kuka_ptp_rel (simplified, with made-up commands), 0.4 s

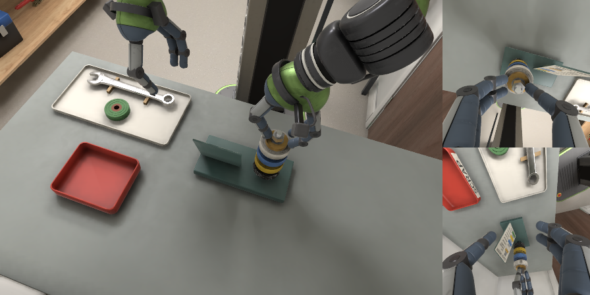R joints 17 -3 114 8 -69 -166, 512 -296 183, 12 26 -96, -91 42 0, 66, tips 0 -42 145, 12 41 147, -12 41 147. L joints -24 34 61 37 -83 107, 612 -80 162, 0 2 -100, -10 -99 -2, 27, tips 0 23 145, 12 -22 147, -12 -21 147. Torso joints 803. Base. Camera 922 -186 596, -53 1 -85, -7 100 5

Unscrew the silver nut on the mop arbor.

R: PTP_REL {A1 -0.01, A2 -0.07, A3 0.12, A4 -0.01, A5 -0.02, A6 0.01}
L: PTP_REL {A1 -2.05, A2 12.14, A3 -21.89, A4 -12.19, A5 -17.96, A6 -46.71}
L: GRIP(18.5)
L: SET_thumb({thumb_x 0.0, thumb_y -3.4, thumb_z 0.1})
L: SET_index({index_x 0.0, index_y 5.4, index_z 0.1})
L: SET_middle({middle_x 0.0, middle_y 4.7, middle_z 0.1})
